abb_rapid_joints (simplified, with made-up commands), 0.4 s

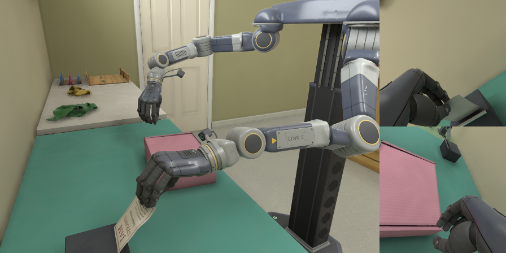R joints 51 83 -97 71 109 -50 -42, 584 -235 143, 0 0 -100, 62 79 0, 16, tips 15 32 124, 21 62 125, 4 63 125, -12 63 122, -28 65 110. L joints 33 49 -51 56 19 -15 18, 773 267 164, 64 -3 -77, -77 4 -64, 0, tips 15 -42 123, 21 -53 125, 3 -53 125, -13 -49 121, -28 -52 110. Torso joints 593. Base. Camera 891 715 485, -41 -84 -35, -90 44 0
T_ROB_R: MoveAbsJ [51.4,82.7,-97.1,71.0,109.1,-50.5,-41.6], v10, fine, tool0;
T_ROB_R: g_MoveTo 15.5;
T_ROB_R: Set_thumb [15.3,31.7,124.1];
T_ROB_R: Set_index [20.6,61.9,125.3];
T_ROB_R: Set_middle [4.0,62.6,125.3];
T_ROB_R: Set_ring [-12.2,62.7,121.6];
T_ROB_R: Set_little [-27.6,65.0,109.6];
T_ROB_L: MoveAbsJ [33.0,49.3,-51.2,56.0,18.6,-15.3,17.8], v10, fine, tool0;
T_ROB_L: g_MoveTo 0.0;
T_ROB_L: Set_thumb [15.5,-41.8,123.2];
T_ROB_L: Set_index [21.4,-52.7,124.9];
T_ROB_L: Set_middle [3.5,-53.2,124.9];
T_ROB_L: Set_ring [-12.6,-49.3,120.5];
T_ROB_L: Set_little [-27.9,-51.6,109.6];
Set_torso [592.7];
Set_base [0.0,0.0,0.0];

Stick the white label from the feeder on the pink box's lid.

T_ROB_R: MoveAbsJ [51.3,82.6,-97.1,70.9,109.1,-50.5,-41.7], v10, fine, tool0;
T_ROB_R: g_MoveTo 15.7;
T_ROB_R: Set_thumb [15.4,31.4,124.2];
T_ROB_R: Set_index [20.4,62.3,125.2];
T_ROB_R: Set_middle [4.0,62.7,125.3];
T_ROB_R: Set_ring [-12.2,63.3,121.6];
T_ROB_R: Set_little [-27.6,64.9,109.6];
T_ROB_L: MoveAbsJ [35.5,49.6,-51.6,62.3,19.7,-20.6,17.4], v80, fine, tool0;
T_ROB_L: Set_thumb [16.5,-53.7,118.1];
T_ROB_L: Set_index [20.4,-43.7,120.9];
T_ROB_L: Set_middle [3.8,-49.8,123.5];
T_ROB_L: Set_ring [-12.7,-49.4,120.5];
T_ROB_L: Set_little [-27.9,-50.6,109.6];
Set_base [0.1,0.0,0.0];
